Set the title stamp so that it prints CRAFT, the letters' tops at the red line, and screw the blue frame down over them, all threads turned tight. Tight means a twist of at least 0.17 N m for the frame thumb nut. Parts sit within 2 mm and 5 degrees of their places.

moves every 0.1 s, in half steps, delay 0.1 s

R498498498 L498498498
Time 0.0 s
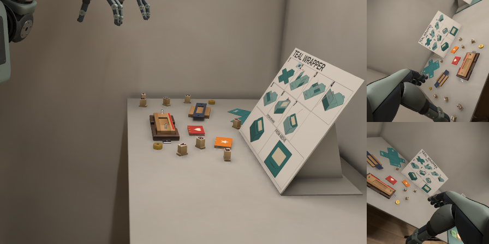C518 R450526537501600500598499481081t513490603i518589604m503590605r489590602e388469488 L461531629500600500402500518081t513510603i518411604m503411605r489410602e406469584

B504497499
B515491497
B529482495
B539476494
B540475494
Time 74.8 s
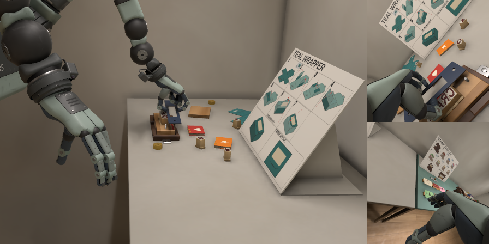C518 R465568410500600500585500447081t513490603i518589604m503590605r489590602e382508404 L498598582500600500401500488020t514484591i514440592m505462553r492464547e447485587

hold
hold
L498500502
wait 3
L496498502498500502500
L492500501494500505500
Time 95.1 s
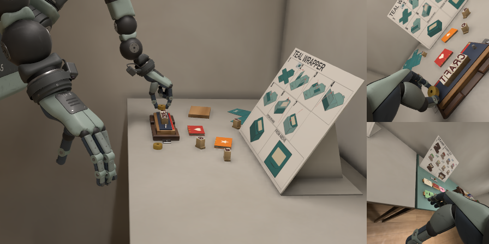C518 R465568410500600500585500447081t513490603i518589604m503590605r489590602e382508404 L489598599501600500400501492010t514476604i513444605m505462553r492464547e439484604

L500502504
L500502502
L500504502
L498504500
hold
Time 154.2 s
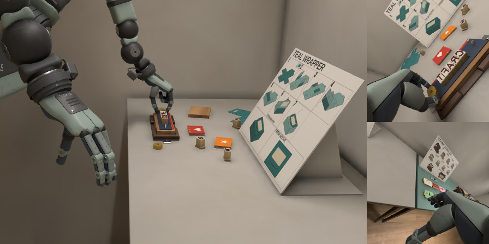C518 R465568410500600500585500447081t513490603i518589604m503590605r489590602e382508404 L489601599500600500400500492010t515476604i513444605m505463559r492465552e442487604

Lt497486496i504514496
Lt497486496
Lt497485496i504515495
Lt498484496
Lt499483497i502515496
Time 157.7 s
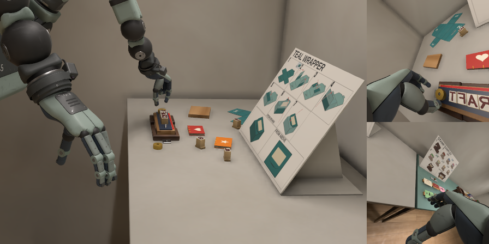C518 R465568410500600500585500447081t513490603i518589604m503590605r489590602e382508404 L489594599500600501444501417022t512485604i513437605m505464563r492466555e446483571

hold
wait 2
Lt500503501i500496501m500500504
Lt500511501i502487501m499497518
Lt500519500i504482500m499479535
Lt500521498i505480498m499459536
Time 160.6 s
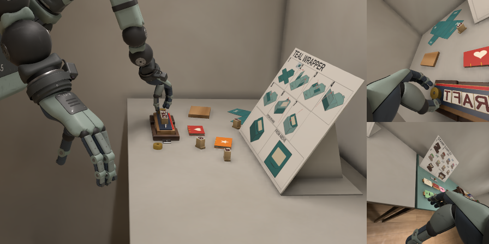C518 R465568410500600500585500447081t513490603i518589604m503590605r489590602e382508404 L489599598500600500444500417031t513482604i519439605m505438605r492466555e449487571

L498506502
L500506502
L500506502
L498504502
L498504502
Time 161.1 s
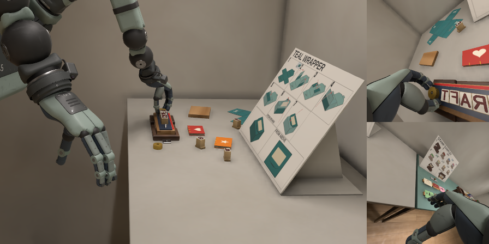C518 R465568410500600500585500447081t513490603i518589604m503590605r489590602e382508404 L489600598500600500444500417032t513483604i519438605m505438605r492466556e451488570

L496506502
L498506502
L498504502
L498500502
hold
Lt500501501
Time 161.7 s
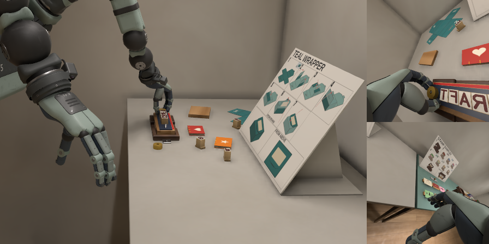C518 R464568410500600500585500447081t513490603i518589604m503590605r489590602e382508404 L489601598500600500444500417032t513483604i519438605m505438605r492466556e451489570

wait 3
Lt499501500
hold
hold
L498500500t500496500i500503500m500503500
Lt500494500i500504500m500504500
Li501500500m500504500
Lt500494500m500504500
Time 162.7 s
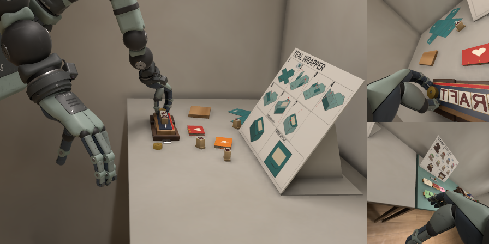C518 R465568410500600500585500447081t513490603i518589604m503590605r489590602e382508404 L489601598500600500444500417028t513481605i519440605m505440605r492466556e451489570

Lt500495499m500504500
Lt500495499i500499500m500504500
L498502502t500499499m501500500
Lt501492498i499504500m500503499r500500499
Lt501485496i499507499m500506498r500500497
Lt502480493i499510498m499509496
L498500502500502500500i499507498
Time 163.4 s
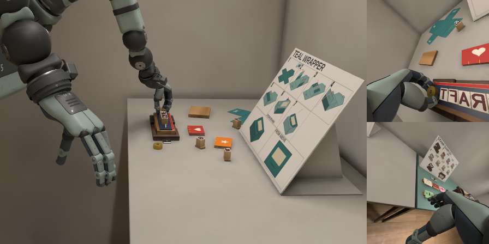C518 R465568410500600500585500447081t513490603i518589604m503590605r489590602e382508404 L489601598500600500444500417020t513475604i520441605m505444605r492466555e451489570

L500500502500514500500t502482494m500510496r500500498
L500500502500528500500r500500498
L498500502500536500500i500506499r500500498
L500500502498540500500t500483494r500500498
L500500502498540500500
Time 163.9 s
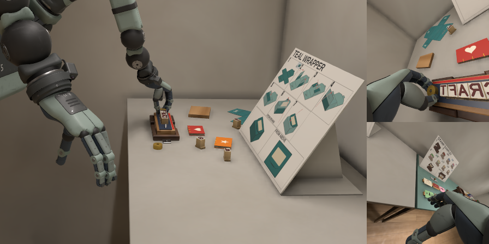C518 R465568410500600500585500447081t513490603i518589604m503590605r489590602e382508404 L489601598500600501431500428017t514473604i519443605m505445605r492466551e450488573

L500500502500538498500t499483494m499510496r500500498
L500500500500538498500
L500500500500538500500
L500500502498538500500r500499498
L500500502498540500500
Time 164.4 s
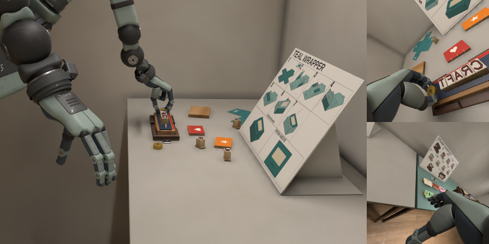C518 R465568410500600500585500447081t513490603i518589604m503590605r489590602e382508404 L489601599500600501410500456016t514473604i520443605m504445605r492466549e448486585

L500500500500540500500
L500500500500540500500
L500500500500538500500t499483494r500499500
L500498500498538500500
L500498500498540500500
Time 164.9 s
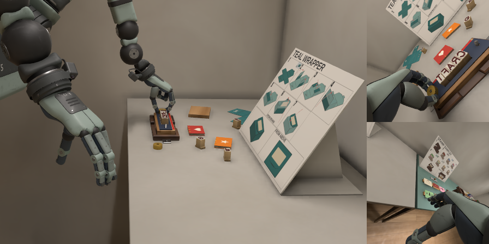C518 R465568410500600500585500447081t513490603i518589604m503590605r489590602e382508404 L489601599500600500401500489016t514473604i520443605m504445605r492465547e444486600

L500498500500540500500
L498498500500540498500
L498498500500536498500
L500498500500524500500
hold
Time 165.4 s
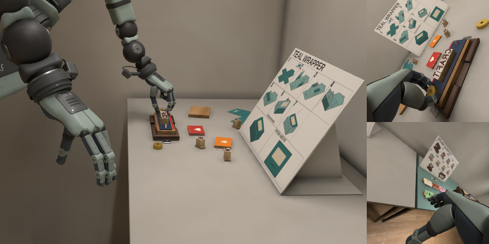C518 R465568410500600500585500447081t513490603i518589604m503590605r489590602e382508404 L489601599500600500403500523016t513473604i520443605m504445605r492464547e440489610

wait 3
Lt499487496i499504499m500507498
Lt499496499i500501500m500502499
Lt500501500i500499500m500499500
hold
Li500499500m500499500
Lt500500499i500498500m500499500
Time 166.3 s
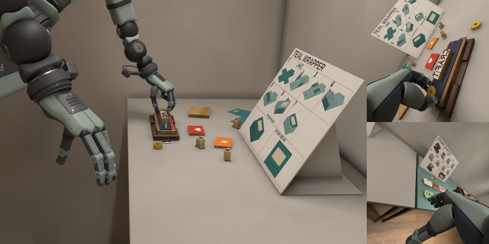C518 R465568410500600500585500447081t513490603i518589604m503590605r489590602e382508404 L489601599500600500404500527021t513476604i520442605m504444605r492464547e440489610

Lt500502500i500497500m500497500
L498500500t500507500i500495500m500495500r500501502
Lt500508500m501495500r500501504
Lt500505500i500498500r500502505
Li500501500r500501505
L496496500i500501500r500501504
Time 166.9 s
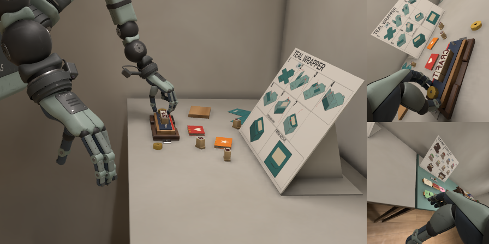C518 R465568410500600500585500447081t513490603i518589604m503590605r489590602e382508404 L489601599500600500404500527033t513483604i520437605m505438605r492466552e440489610

L496494500500494500500r500500503
L498496500500472500500
L498498500500448500500
L498498500500434500500
L498498498500432500500
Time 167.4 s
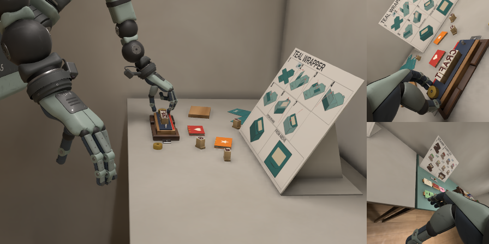C518 R465568410500600500585500447081t513490603i518589604m503590605r489590602e382508404 L489600599500600500400500502033t513483604i520438605m505438605r492466555e441487606

L498500498500430500500
L498500500502430500500
L498498500500430500500
L500498500500428500500
L500502502500428500500
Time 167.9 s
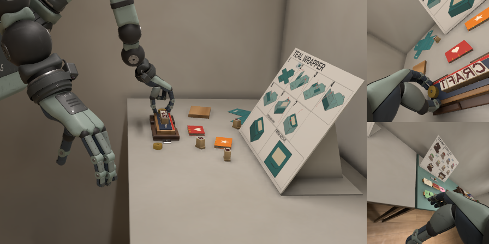C518 R465569410500600500585500447081t513490603i518589604m503590605r489590602e382508404 L489600598500600500417500444033t513483604i520438605m505438605r492466555e448485581

L500504502500434500500
L500504502500458500500
hold
hold
hold
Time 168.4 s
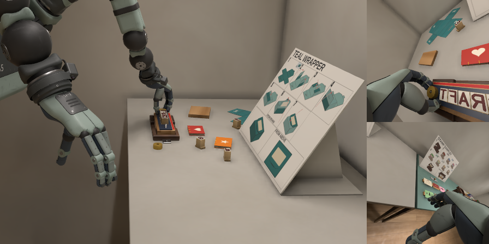C518 R465569410500600500585500447081t513490603i518589604m503590605r489590602e382508404 L489601598500600500444500417033t513483604i520438605m505438605r492466555e451489569

hold
L498500502
L498500502500498500500
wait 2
Lt500499500i500501500m500501500
L500500502t500495500i500504500m500504500
hold
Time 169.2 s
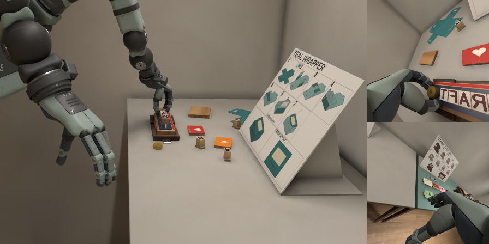C518 R465568410500600500585500447081t513490603i518589604m503590605r489590602e382508404 L489601598500600500444500417032t513483604i520438605m505438605r492466555e451489569

Li500504500m500504500
Lt500496500i500504500m500504500
Li500504500m500504500
Lt500496500i500504500m500504500
Lt500496500i500505500m500499500
Lt500495499i499502500m500502499
Lt501485495i499507498m500508497r500500498
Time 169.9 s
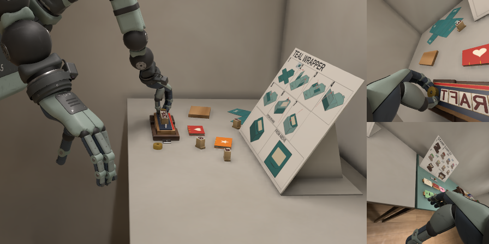C518 R465568410500600500585500447081t513490603i518589604m503590605r489590602e382508404 L489601598500600500444500417020t513477605i520445606m505444605r492466555e451489569

L498502500500504500500t502476490i498511496m499513495
L498502502500516500500t503475489i498513495m499513494r500500497
L498500502498526500500t503474489i498514495m500514494
L498500502498532500500r500500498
L498500502500534500500t501475490r500500498
L498500502500536498500r500500498
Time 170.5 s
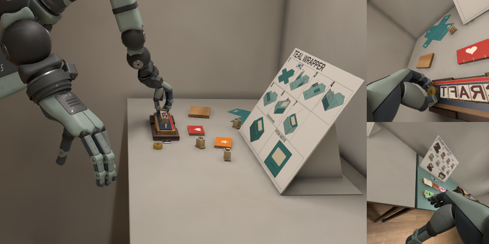C518 R465568410500600500585500447081t513490603i518589604m503590605r489590602e382508404 L489601598500600500432500427016t514474604i520446605m505446605r492466552e450488572

L498500500500536500500
L496500502498534500500r500500498
L496500502498534500500
L496500502500534500500
L498500502500536500500t499481493i498509497m499510496r500499498
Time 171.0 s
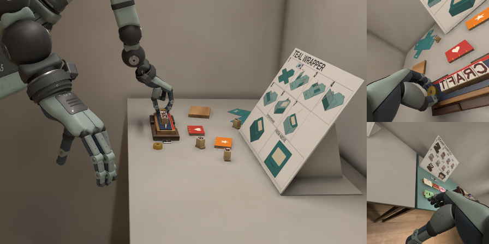C518 R465568410500600500585500447081t513490603i518589604m503590605r489590602e382508404 L489601599500600500413500451016t514475604i520446605m506446605r492466549e449486582

L498500500500536500500t499480492i498510497m499511496
L498500502500536500500t499477490i498512496m499512495
L496500502500534500500t500475489i498513495m499513494r500499499
L498500502498534500500
L498500502498536500500t499475490r499499500
